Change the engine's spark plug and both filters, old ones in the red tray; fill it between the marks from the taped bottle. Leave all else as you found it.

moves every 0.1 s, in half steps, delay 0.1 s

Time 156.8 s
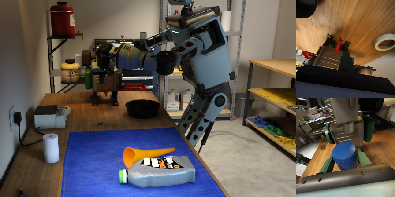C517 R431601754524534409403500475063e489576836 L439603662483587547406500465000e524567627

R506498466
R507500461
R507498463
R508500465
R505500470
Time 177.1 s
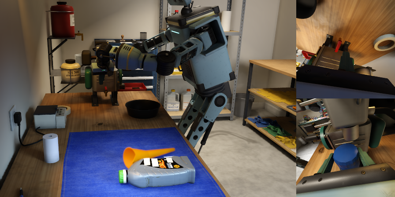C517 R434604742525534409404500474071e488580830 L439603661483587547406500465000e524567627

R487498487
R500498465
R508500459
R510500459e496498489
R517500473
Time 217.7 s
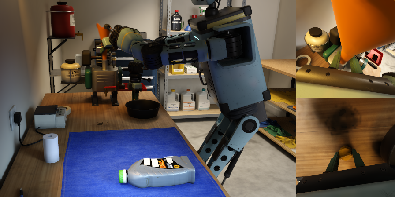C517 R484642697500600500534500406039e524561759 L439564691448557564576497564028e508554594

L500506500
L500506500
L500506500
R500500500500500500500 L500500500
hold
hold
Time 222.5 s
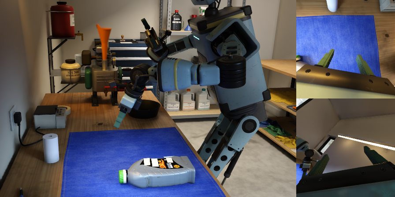C517 R500526626466445424460435565110e519573743 L476609526461591516516490598070e571551502

R430578518476522443500 L521536384492482492500
R436594518481524442500 L519534383492482492500
R442610517485524443500 L521536384493484494500
R456616514488524446500 L521534386493484494500
R466622514490524446500e534552471 L520532388491484494500
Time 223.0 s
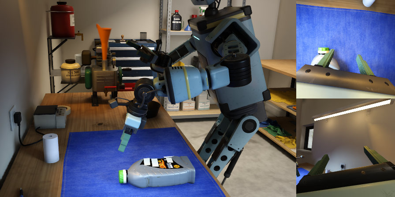C517 R482551630425462445451475584110e526589736 L481619494466594504500495600070e575550501

R478626515494524449500e535546475 L516526407493486494500
R490626516497524454500e537544476 L512520433495490497500
R497606514499520463500 L506510465496494499500
R500578510499514471500
R501540504498508483500 L498500500
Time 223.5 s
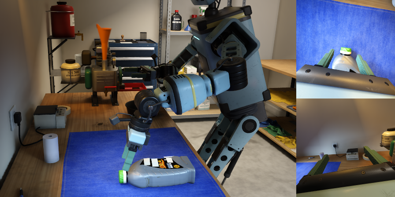C517 R477582634407496464464498593110e536602729 L485624475469595497490500599070e572553502

hold
R500502500 L500500500
hold
L500502500
L496512501500498500500
L492524500500494500500
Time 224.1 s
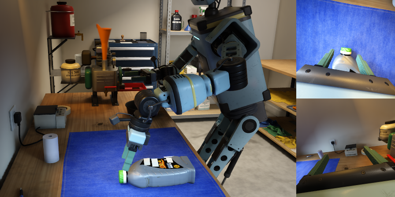C517 R477586634406500466466500594110e538604728 L485624475469595497490500599070e572553502

L487538501500492500500e478516507
L483550502500490500500
L482550500500492500500
L485546501
L488534499
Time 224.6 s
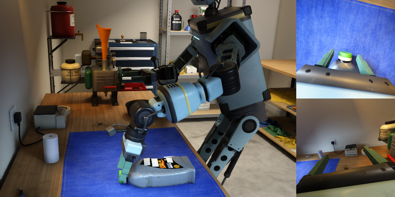C517 R477586634406500466466500594110e538604728 L481635476469595495483500599070e566559505

L492526498
L496514499
hold
hold
L500500500500500500496
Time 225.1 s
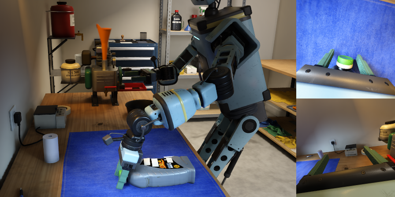C517 R477585634406500466466500594110e538604728 L479641475469595495483500599070e563563507

hold
L500500500500500500496
hold
L500498500500500500496
hold
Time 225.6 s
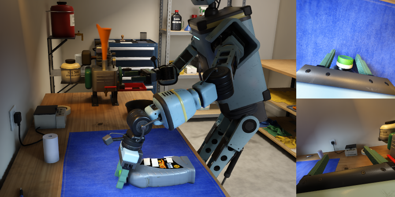C517 R477585634406500466466500594110e538604728 L479641475469595495483500599059e563563507

L500500500500500500496
hold
L500500500500500500496
L500500500
L500500500500500500496
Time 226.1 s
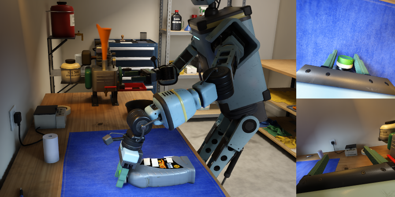C517 R477585634406500466466500594110e538604728 L479641475469595495483500599051e563563507

hold
L500500500500500500496
hold
L500500500500500500496
hold
L500500500500500500496
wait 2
L506478501501500496500
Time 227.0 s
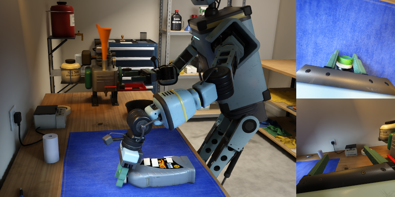C517 R477585634406500466466500594110e538604728 L479641475469595495483500599042e563563507

L512454501499500494500
L516442500500498492500
L518442504502500490500
L519440505502500490500
L524436504502500490500
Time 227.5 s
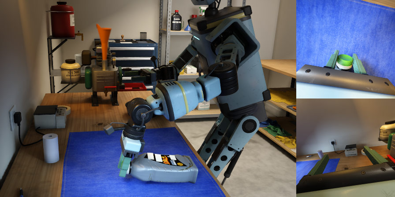C517 R477585634406500466466500594110e538604728 L482630476474596495483500598042e566557504

L532430505503500488500
L539426507503500488500
L547424509503500486500
L555424511503500486500
L563426513503500486500
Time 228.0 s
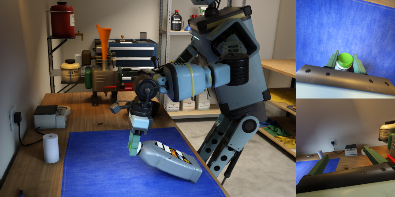C517 R477585634406500466466500594110e538604728 L492612477483599496482501598043e574548501

L571428513506500485500
L579434515506502485500
L583442515503502486500
L587448516503500488500e563454503
L589456517503500488500
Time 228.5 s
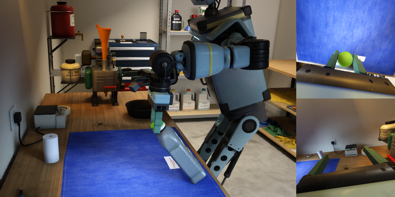C517 R477586634406500466466500594110e538604728 L511594481494600498483501598043e589534499

L589464517
L585472516
L583478515503500497500
L579482515
L573488513
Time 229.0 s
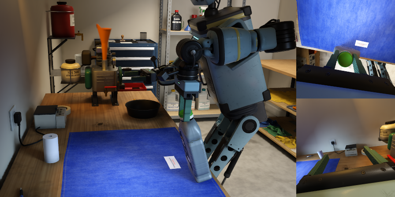C517 R477585634406500466466500594110e538604728 L534586485498600499483500598042e609521504

L567494514
L559492512e548486524
L551484510
L534470506
R500500502 L513456507
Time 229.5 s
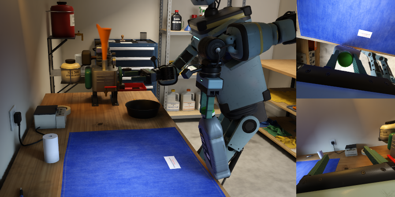C517 R477585634406500466466500594110e538604728 L551585488499600500483500598042e624515511

L484456523500506498500
L461464542500512498500
L442472562502518499500
L429478576502522499500
L426482579500524498500
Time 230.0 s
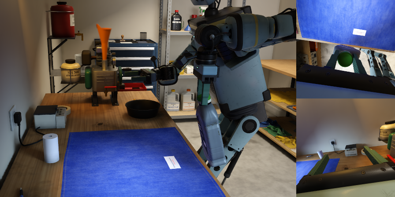C517 R477585634406500466466500594110e538604728 L546576497499600500491500600042e622514510

L426482577500524498500
L428482578502524499500
L428482578502522499500e403562467
L426482579500522498500
L426482579500524498500
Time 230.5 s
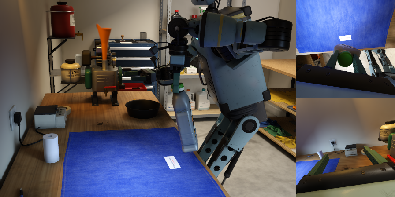C517 R477585634406500466466500594110e538604728 L526572518499600500513500599042e601524502

L430484580502524499500
L431484582502524499500e362592517
L433484583500526498500e374554528
L436484581500526500500e389516533
L437486582500526500500e403496537
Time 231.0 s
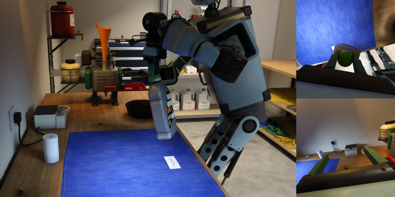C517 R477586634406500466466500594110e538604728 L506568539500600500536500593042e566546503

L437490584500526498500e406490541
L439488586500526498500e411478547
L440492589500528498500e418470551
L442490589500528500500e426458552
L442492589500528500500e431452556
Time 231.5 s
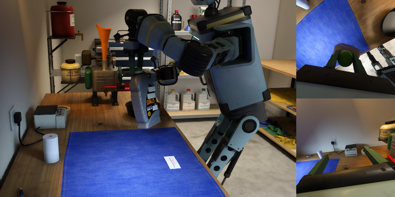C517 R477585634406500466466500594110e538603728 L489566562500600500558500582042e541542515

L443494591500530498500e434448562
L445494592500530500500e439446568
L445494592498528500500e441458574
L446494590498528500500e439482584
L445494592500530500500e441492591
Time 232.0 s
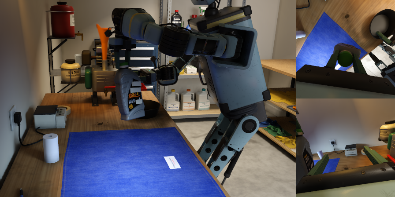C517 R477586635406500466466500594110e538604728 L473566587500600500578500563042e523530532

L445496592500530500500e449492593
L448496590500528500500e457490597
L453496587500526500500e462492600
L463494578500520500500e473492588
L477496562499510498500e483494572
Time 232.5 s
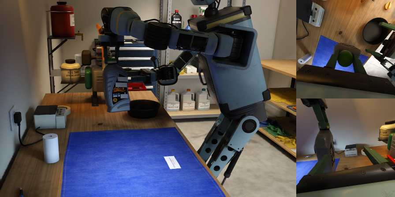C517 R477585635406500466466500594110e538604728 L458566612499600501592501539042e510528558

L486496552499504498500e490494561
L491496545e494494550
L497496528
hold
L500494498
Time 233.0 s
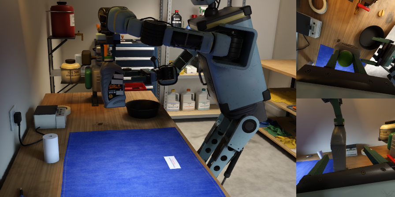C517 R477586635406500466466500594110e538604728 L454566626500600501594500534042e507527572

hold
L502494500
R500500500
R492504490
R480510479
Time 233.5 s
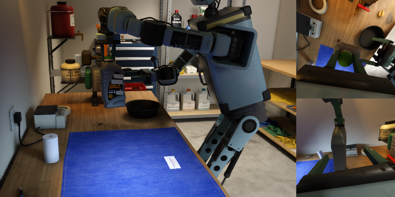C517 R477586635406500466466500594110e538604728 L454566626500600501594500535042e507527572

R469516466
R458520459
R453522464
R449524472
R449524480
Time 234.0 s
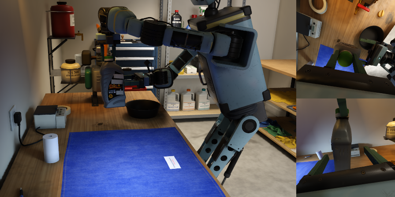C517 R467590626406500466466500594110e535603719 L454566626500600501594500535042e507527572

R450522484500498500494
R460516495
R472506506500500500494
R478502513500500500494
R480500514500500500494
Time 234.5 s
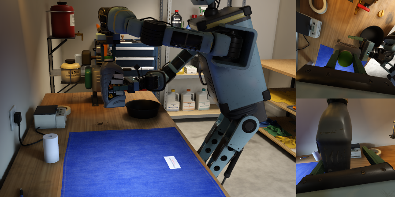C517 R455595623406500465465500594101e531601715 L454566626500600501594500535042e507527572

R488498509500500500494 L502496499497500497500
R495498503500500500494
R500500500500500500494
R502500500500500500494
R502500500500500500494
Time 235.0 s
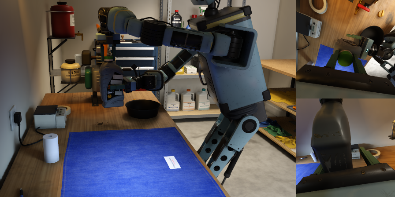C517 R452595625406500465465500594086e531600716 L454566626500600500594500535042e507527573

R502500500500500500494
R500500500500500500494
R502500500500500500494
R502498500500500500494
R500498500500500500494
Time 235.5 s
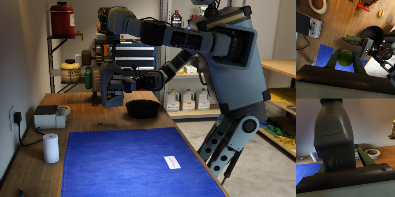C517 R453595625406500466466500594072e531600716 L454566626500600500594500535042e507527573

R500498500500500500494
R500500500500500500494
R502500500500500500494
R501500502500500500494
R500498502500500500494
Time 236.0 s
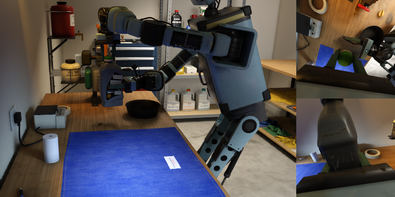C517 R453595625406500466466500594057e531600716 L454566626500600500594500535042e507527573

hold
R500498502500500500494
hold
hold
hold
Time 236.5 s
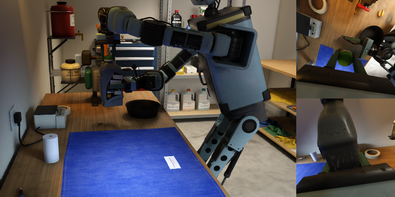C517 R453595625406500465465500594056e531600716 L454566626500600500594500534042e507527573

hold
hold
hold
hold
hold
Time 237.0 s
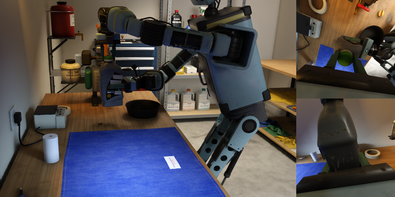C517 R453595625406500465465500594056e531600716 L454566626500600500594500534042e507527573

hold
hold
hold
hold
hold
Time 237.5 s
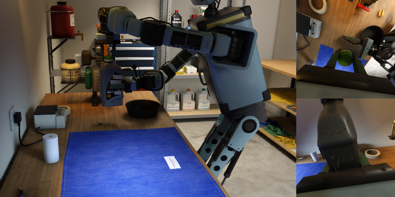C517 R453595625406500465465500594056e531600716 L454566626500600500594500534042e507527573

hold
hold
hold
hold
hold
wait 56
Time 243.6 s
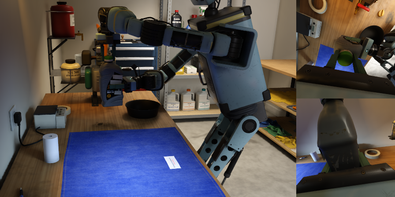C517 R453595625406500465465500594056e531600717 L454566626500600500594500534042e507527573

hold
hold
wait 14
L502500499500500500510
L502500499500500500508
hold
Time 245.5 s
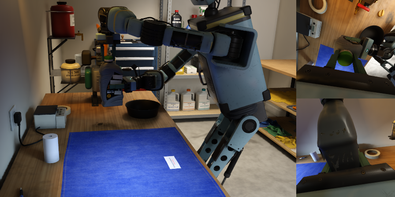C517 R453595625406500465465499594056e531600717 L454566626500600500594500534043e507527573

hold
hold
L502502499
L503502495500500500460
L503502495500500500460
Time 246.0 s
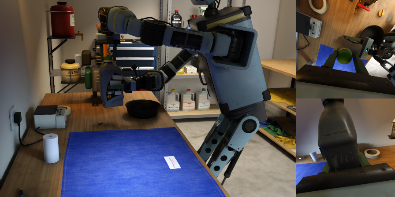C517 R453596625406500466466500594055e531600716 L454566626500600500594500534050e507527572

R498496500 L505502497500500500490
L502502499500500500490
L502502500500496498490
L502500500499462498500
L504500501498420500500
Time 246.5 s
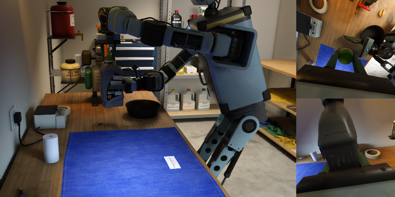C517 R453596624406500465465500594055e531601716 L454566625500600500594500535042e507527571

L504500501500394500500e500496498
L502502500502390500500
L502500500500390500500
L502500500500394500500e503496497
L502500500500396500500
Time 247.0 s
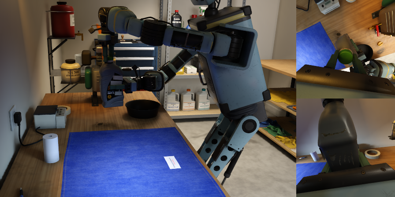C517 R453596625406499465465499594055e531601717 L454566625500600499533500594042e507527572

L502500500502394500500
L502502500500394502500
L502502500500396502500e501496496
L500500502500396502500
L500500500500394502500
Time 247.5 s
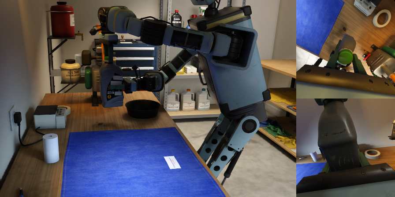C517 R453596625406499465465499594055e531601716 L454566625501600500441501581042e507526572

L502502500499394504500e501496494
L500502500499396504500
L500502500497396503500
L500504500497400503500e501496496
L500502500497434503500
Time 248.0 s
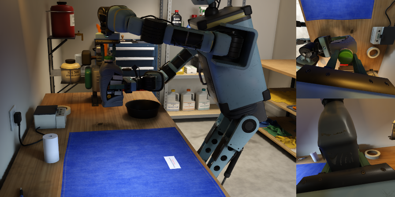C517 R453596625406499465465500594055e531600716 L454565625502600501400502496042e508525572

L500502498497476503500
hold
L500504498497498503500
hold
hold
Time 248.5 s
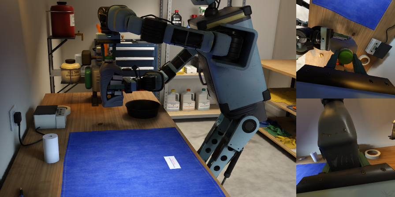C517 R453595625406499465465500594055e531601716 L454565625501600501406502467042e508524572

hold
hold
L500504498497500503524
hold
R500496500
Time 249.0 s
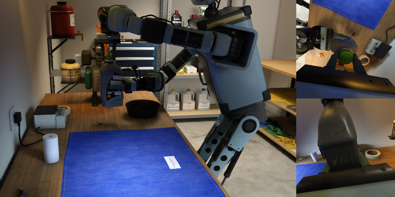C517 R453595625406499465465500594055e531601716 L454565625501600501406501467044e508524572

hold
L500498500
hold
L500498500500524500500
L500500500500564500500
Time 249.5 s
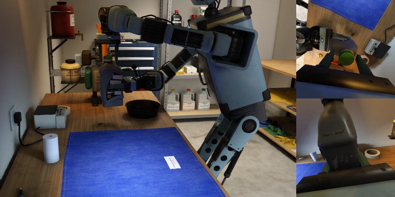C517 R453595625406500466466500594055e531600716 L454566625500600500406500467066e508524571

L502500500500592500500
L502500500500602500500e500500500
L500498500500604500500
L500498500500602500500
L502502500500602498500
